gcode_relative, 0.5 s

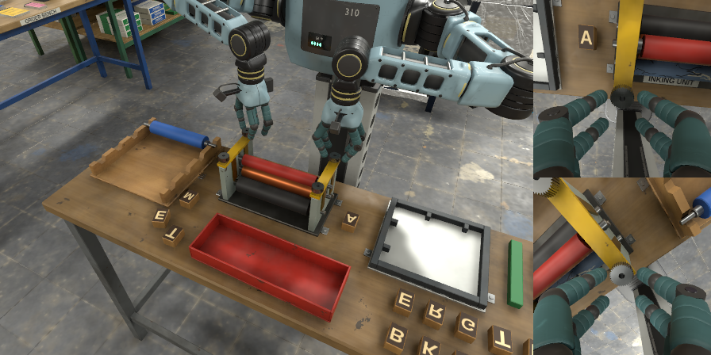R 385 -104 962, 0 0 -100, -59 -81 0, 32, tips 19 -24 131, 19 24 131, -19 24 131, -19 -24 131. L 377 113 962, 0 0 -100, 11 -99 0, 32, tips 18 24 131, 19 -24 131, -19 -24 131, -19 24 131. Base. Camera 1025 273 1469, -65 -35 -67, -46 89 -1

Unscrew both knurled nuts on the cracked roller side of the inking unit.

T1 G91 G1 X18.0 Y4.1 Z0.1 A-0.2 B0.2 C-61.8 S32.3
T2 G91 G1 X11.7 Y15.5 Z0.2 A-0.1 B0.0 C-61.7 S31.8
